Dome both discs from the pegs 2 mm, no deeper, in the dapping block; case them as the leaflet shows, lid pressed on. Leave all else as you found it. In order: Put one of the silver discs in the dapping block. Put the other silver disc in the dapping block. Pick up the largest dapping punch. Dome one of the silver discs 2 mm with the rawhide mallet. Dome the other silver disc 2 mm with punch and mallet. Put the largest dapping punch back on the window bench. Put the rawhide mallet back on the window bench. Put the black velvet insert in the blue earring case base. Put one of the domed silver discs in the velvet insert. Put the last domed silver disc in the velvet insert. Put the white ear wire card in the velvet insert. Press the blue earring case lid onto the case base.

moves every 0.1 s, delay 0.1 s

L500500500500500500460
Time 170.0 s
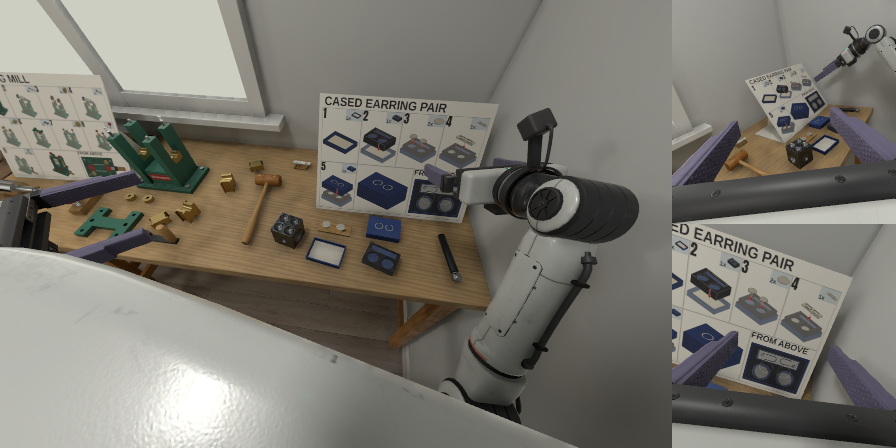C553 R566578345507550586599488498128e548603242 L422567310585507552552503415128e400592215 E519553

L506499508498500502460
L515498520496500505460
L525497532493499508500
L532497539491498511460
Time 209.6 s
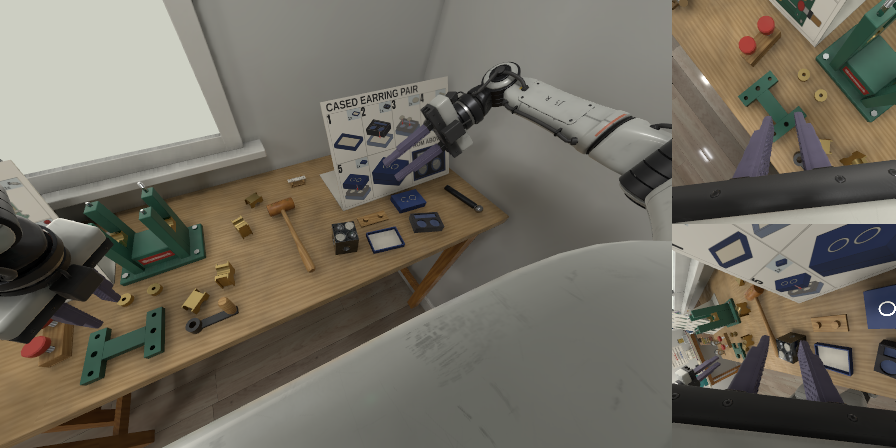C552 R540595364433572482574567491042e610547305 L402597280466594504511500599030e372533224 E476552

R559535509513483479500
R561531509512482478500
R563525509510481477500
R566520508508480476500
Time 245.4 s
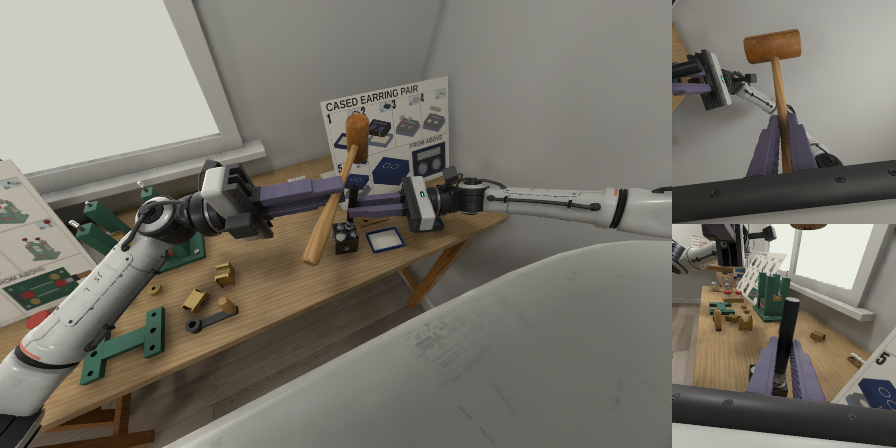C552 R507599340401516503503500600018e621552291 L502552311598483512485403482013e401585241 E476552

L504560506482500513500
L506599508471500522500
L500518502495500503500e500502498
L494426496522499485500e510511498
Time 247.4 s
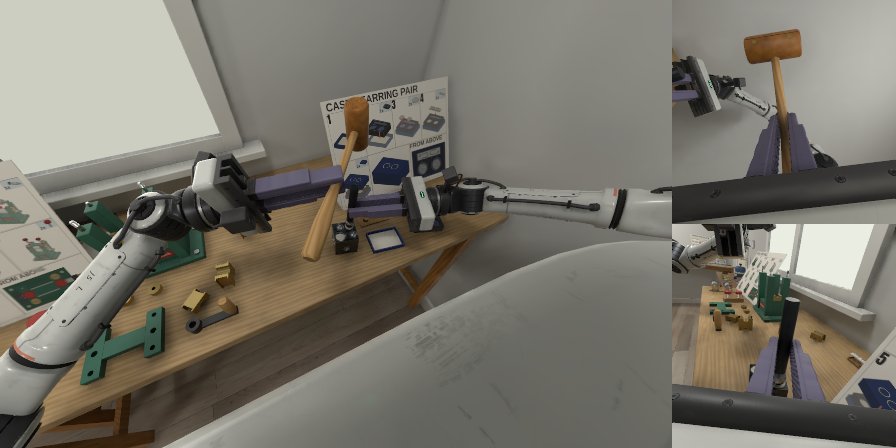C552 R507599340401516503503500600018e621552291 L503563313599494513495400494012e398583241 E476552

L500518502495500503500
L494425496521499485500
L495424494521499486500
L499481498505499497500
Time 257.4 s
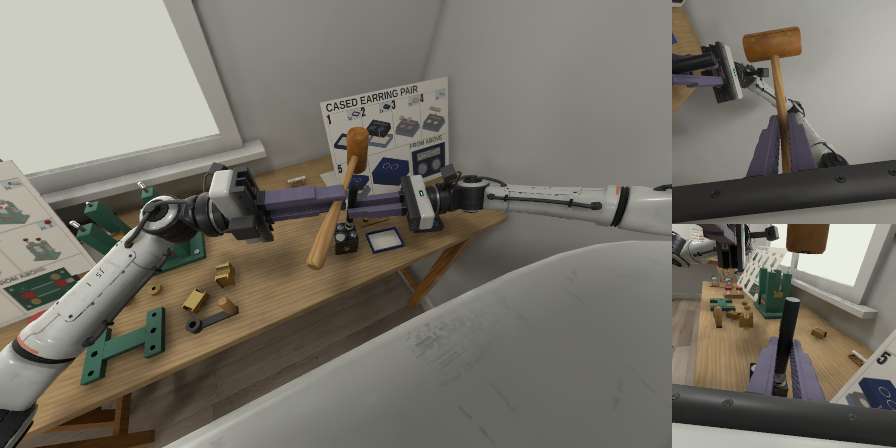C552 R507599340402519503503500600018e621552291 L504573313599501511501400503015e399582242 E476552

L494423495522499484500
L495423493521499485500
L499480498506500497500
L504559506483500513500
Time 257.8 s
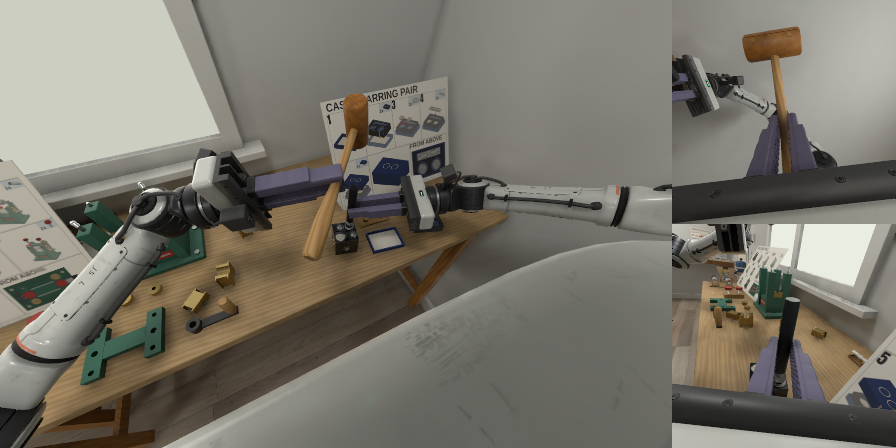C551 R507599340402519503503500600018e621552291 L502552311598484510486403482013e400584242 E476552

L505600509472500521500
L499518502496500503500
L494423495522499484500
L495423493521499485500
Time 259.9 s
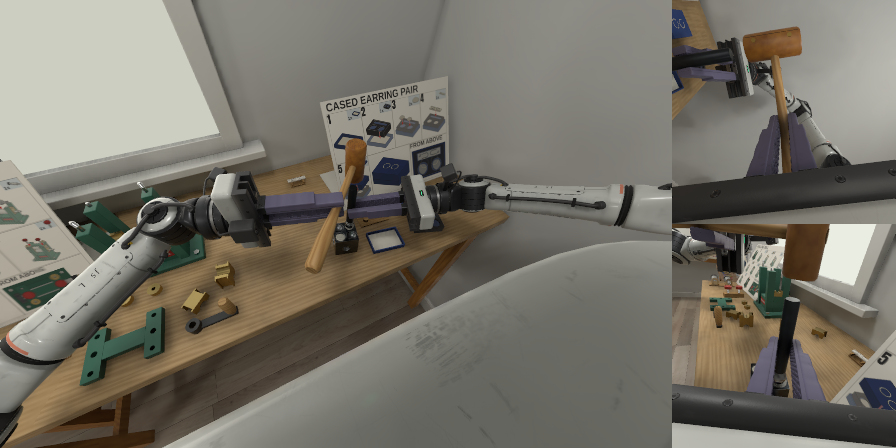C552 R506597338402520503503500600018e622549290 L502563311599498511499400499013e395579241 E476552

R487494482501500501500 L487492480
R489502485 L488505482
R493506490 L492514488
R497507495 L496516493
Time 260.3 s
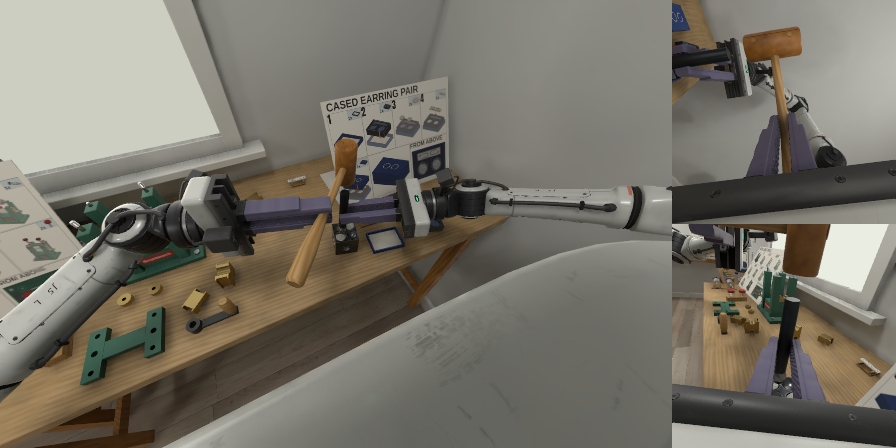C552 R501597332402520503503499600018e622550290 L497564304599498511498400499013e391580234 E476552

R499506498 L498513497
R500504499 L500507498
R500503499
L500500500
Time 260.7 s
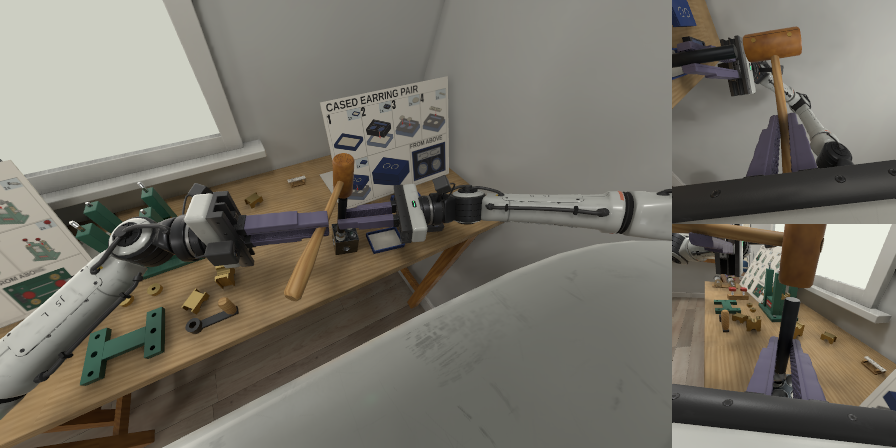C552 R501599331402520503503499600018e621551290 L497568303599498511498400499013e391581232 E476552

hold
hold
hold
R499502499 L499478499506500495500
R499502498499500500500 L498459497512500491500
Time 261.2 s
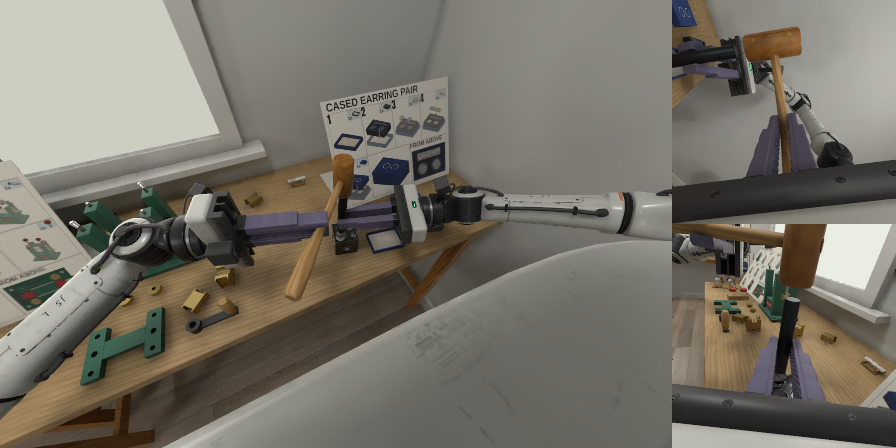C552 R501599331402519503503499600018e621551290 L496567304599497511498400498013e392582232 E476552

L499459496513500491500
L500479499
R499502498 L504546504487500509500
L506594507473500519500
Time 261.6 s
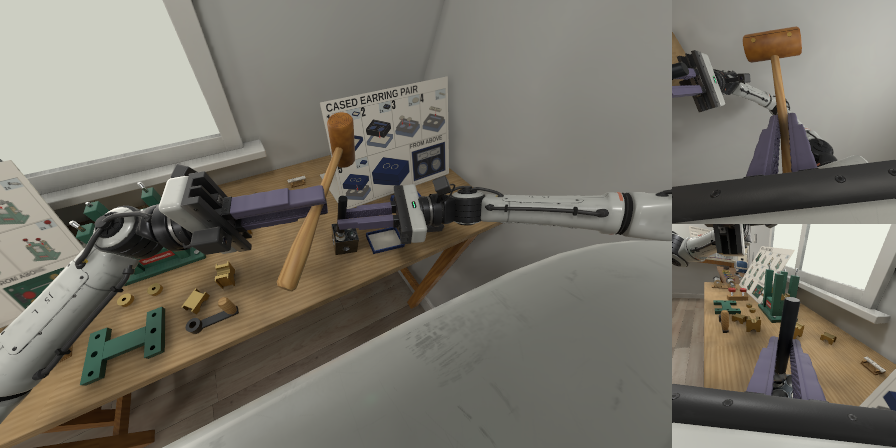C552 R501599331402519504503499600018e621552290 L496556303599489510490401487013e392582233 E476552

L499518502495500503500
L493425497522498485500
L495424494521499486500
L499481497505500497500
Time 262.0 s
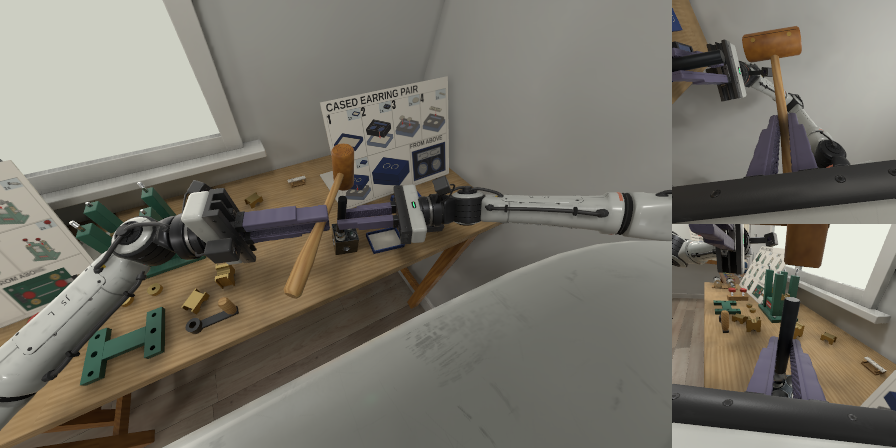C552 R501599331402519503503499600018e621552290 L496553303598484510486402484013e394584233 E476552

L504559505482500513500
L505599508471500522500
L499518501495500503500
L494429496520498485500
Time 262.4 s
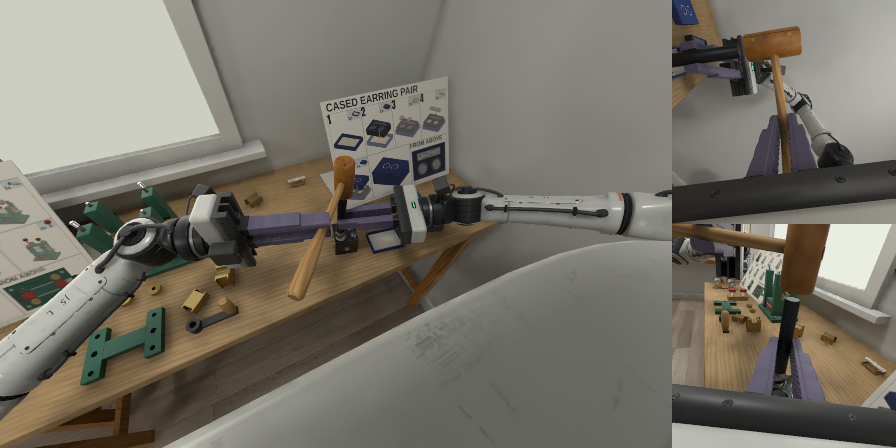C552 R501599331402519504504500600018e621552290 L497574304600500510500400503015e393582233 E476552

L496448496514499492500
L500512500496500505500
L501537503489500508500
L501529502492500506500
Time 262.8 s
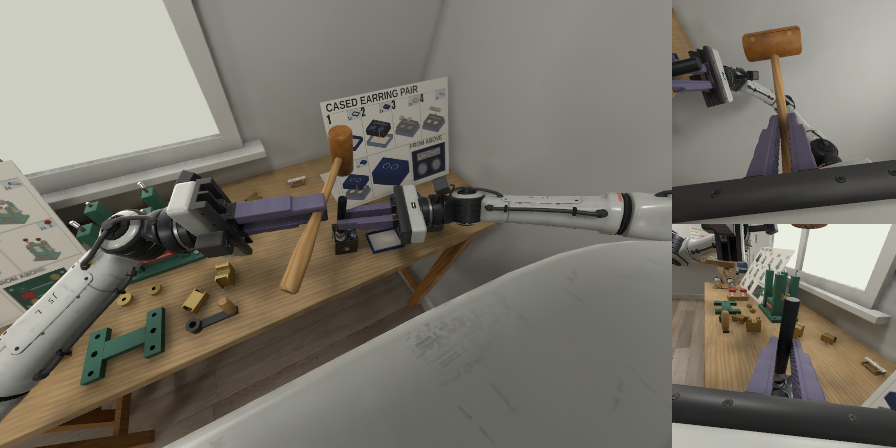C552 R501599331402519503503499600018e621552290 L496563303599493511494400494013e392581233 E476552

L501514501497500503500
L500504500
hold
hold
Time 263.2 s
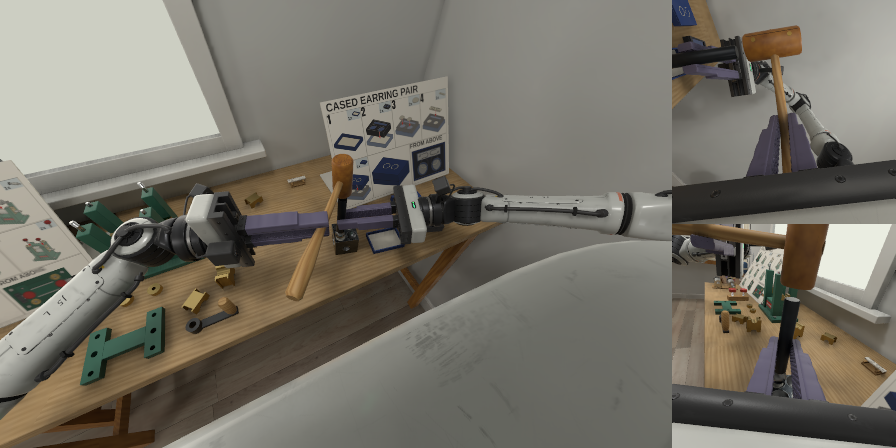C552 R501599331402519503503499600018e621552290 L496568304599498511498400500013e391581233 E476552

L499477498507500495500
R500502498498499500500 L498457497513501491500
L499458497513501491500
L501479498
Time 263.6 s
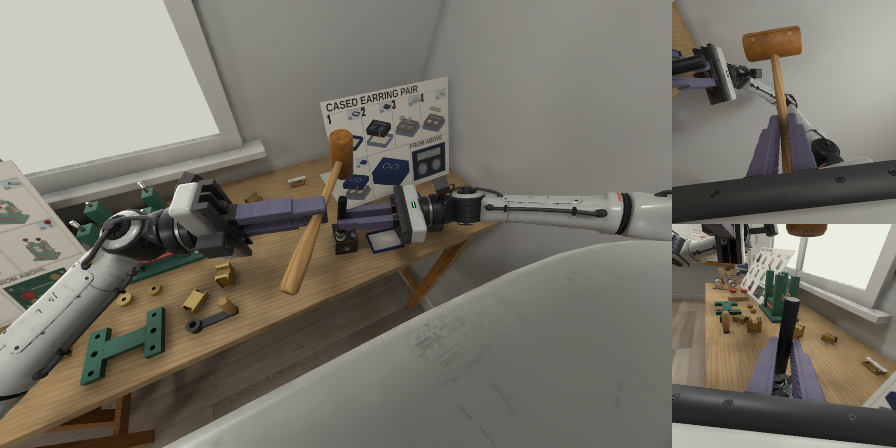C552 R501599331402519503503500600018e621552290 L496555303599487509489402486013e393582234 E476552

L505546504487500509500
L505593508473500520500
L498518502495500503500
L492424495523499484500
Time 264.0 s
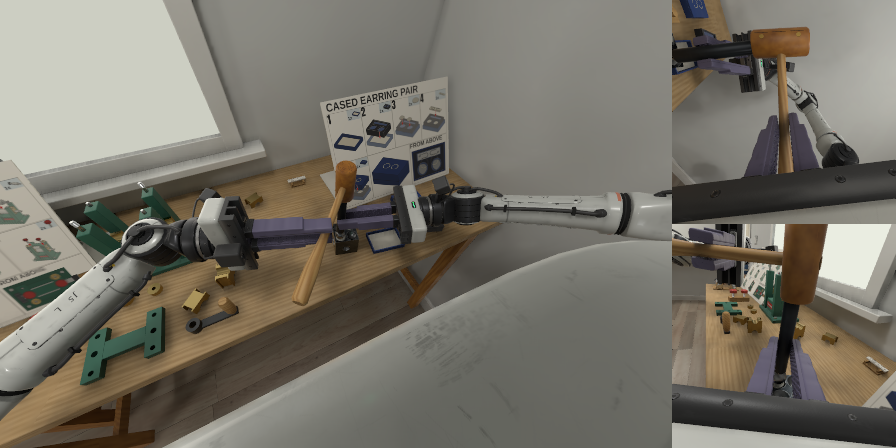C552 R501599331402519503503500600018e621552290 L497570304599498510498400500013e392582233 E476552

L495424493521500485500
L500480497505500497500
L505559505483500513500
L505600508472500521500
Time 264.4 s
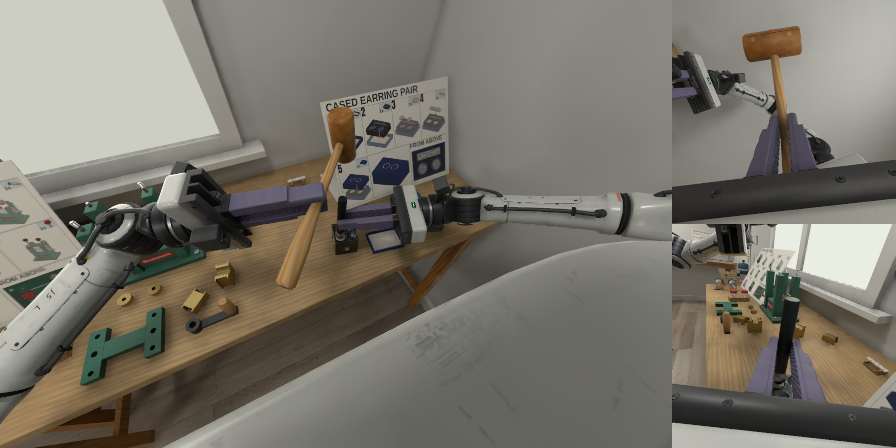C552 R501599331402519503503500600018e621552290 L497562303599494509494400493013e392581234 E476552

L499518502495500503500
L493423496522499484500
L495424493521499485500
L500480497505500497500
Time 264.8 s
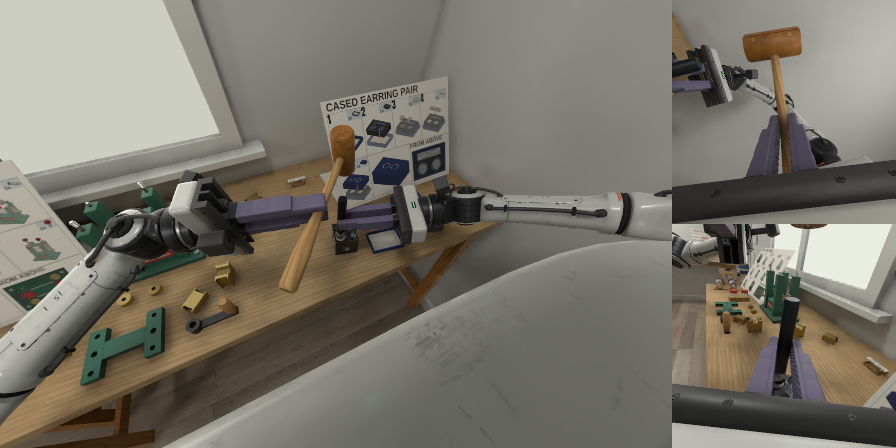C552 R501599331402519503503500600018e621552290 L496552302598484508486403482013e394583234 E476552

L505559505483500513500
L505600508472500522500
L499518501495500503500
L493424496521498484500
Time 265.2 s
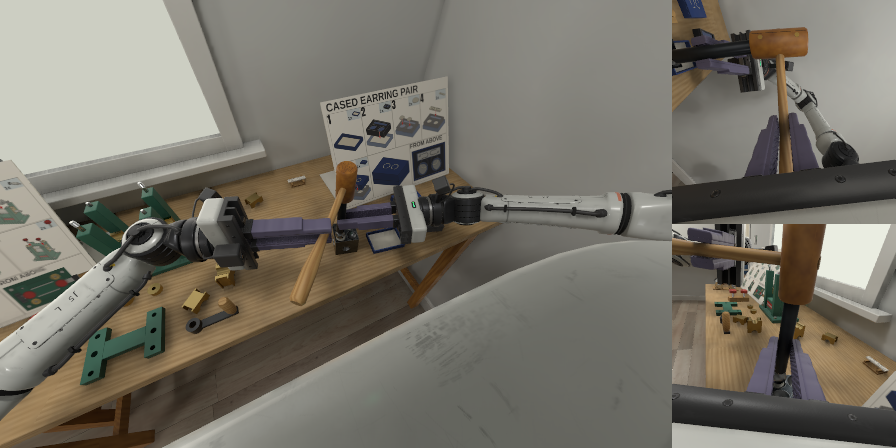C552 R501599331402519503503500600018e621552290 L497570304600497509497400500013e393582233 E476552

L495424494521499486500
L500481497505500498500
L505559505483500513500
L505599508472500522500
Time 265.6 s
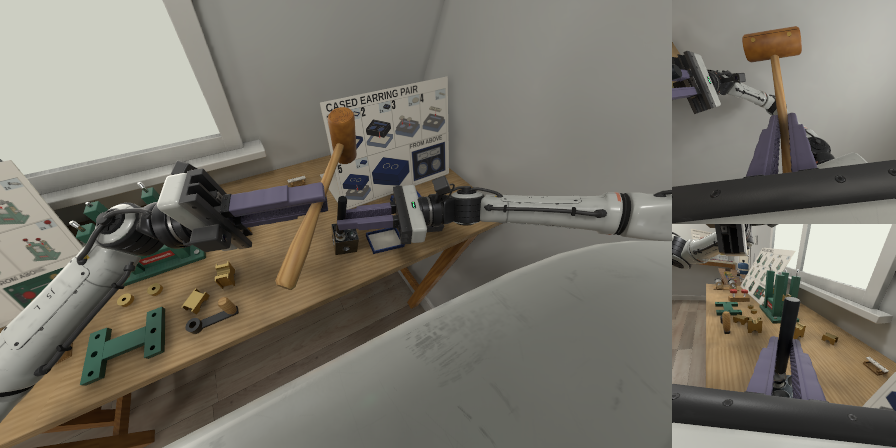C552 R501599331402519503503500600018e621552290 L497562303599494510494400494013e392581234 E476552

L499518501495500503500
L493425496521498484500
L495424494521499486500
L500480497506500498500
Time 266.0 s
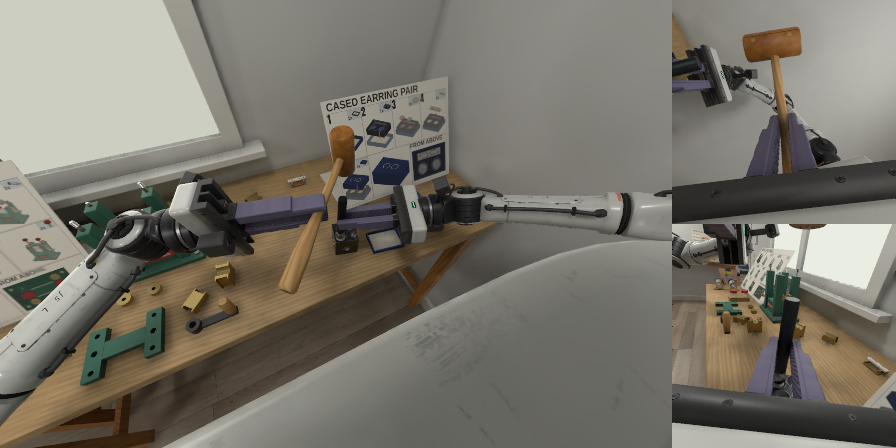C552 R501599331402519503503500600018e621552290 L496552302598484508485403482013e394583234 E476552

L505559505483500513500
L505599508471499521500
L499518501495500503500
L493425496522499485500
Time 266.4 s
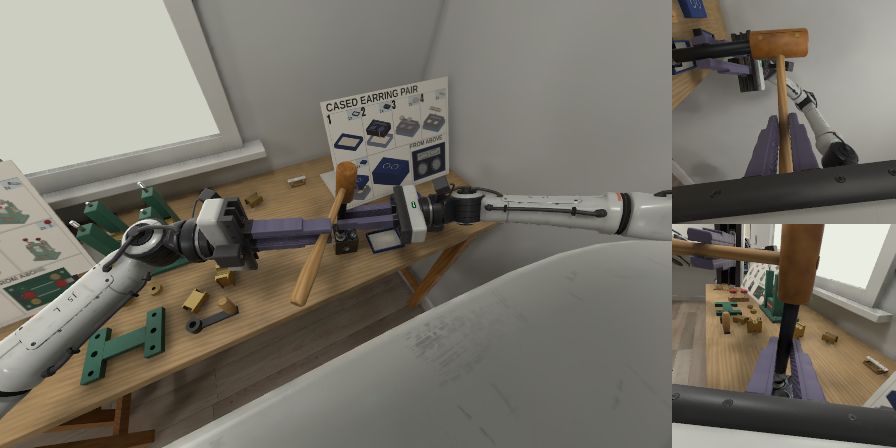C552 R501599331402519503503500600018e621552290 L497570304600497509497400500013e392582233 E476552

L496424494521499486500
L500480497505499497500
L505559505483500513500
L505599508472500521500
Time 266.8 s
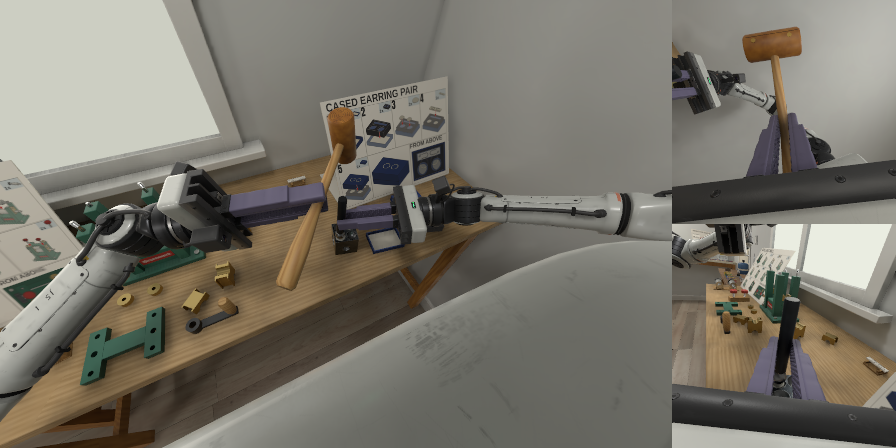C552 R501599331402519503503500600018e621552290 L497563303599494510495400493012e392581234 E476552

L499518502495500503500
L493423495522499484500
L495424493521500485500
L500480497506500496500
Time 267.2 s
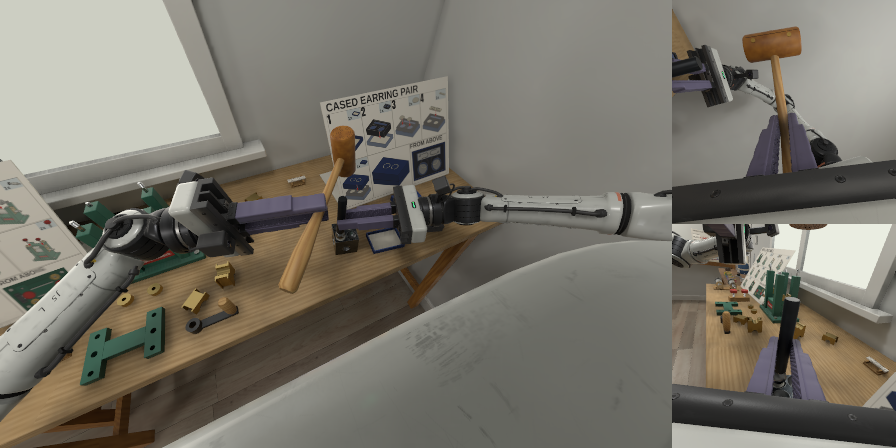C552 R501599331402519503503500600018e621552290 L496552302598484508486403483013e393582234 E476552

L505558505483500513500
L505599507472500522500
L498518501496500503500
L493423495522499483500
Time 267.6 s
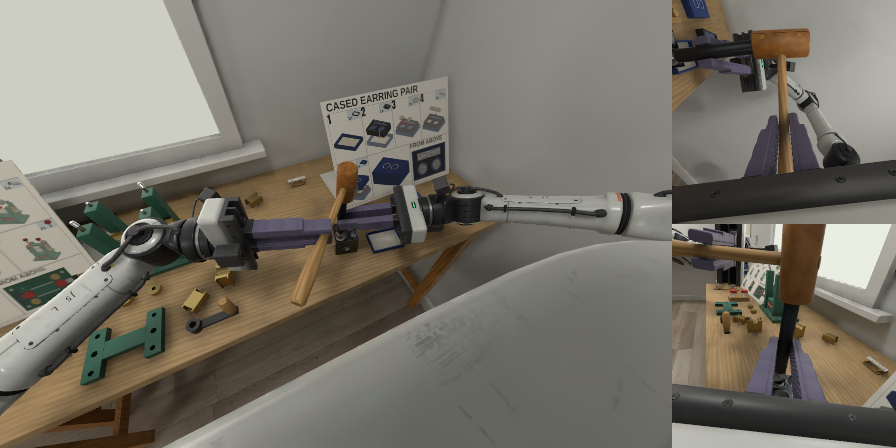C552 R501599331402519503503500600018e621552290 L497570304600498510498400500013e392581233 E476552

L495424493521500485500
L500480497506500497500
L505558505483500512500
L505599508471500521500
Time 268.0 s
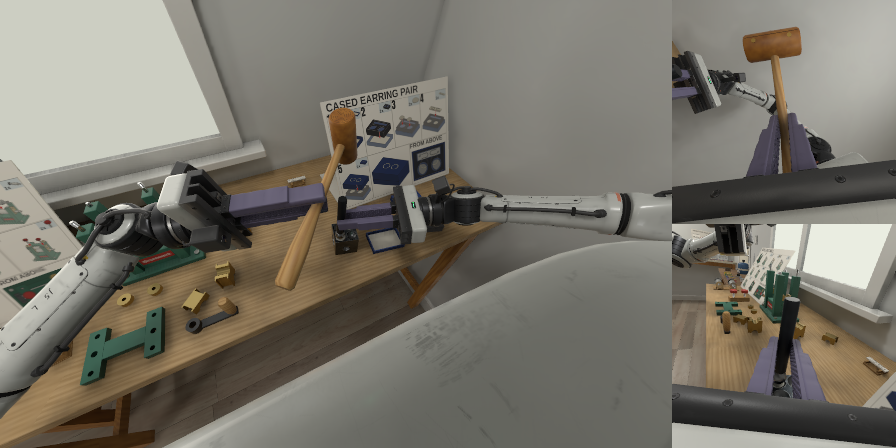C552 R501599331402519503503500600018e621552290 L497563303599494510494400494012e392581234 E476552

L499518502495500503500
L493424496522499484500
L495424493521499486500
L500480497506499497500
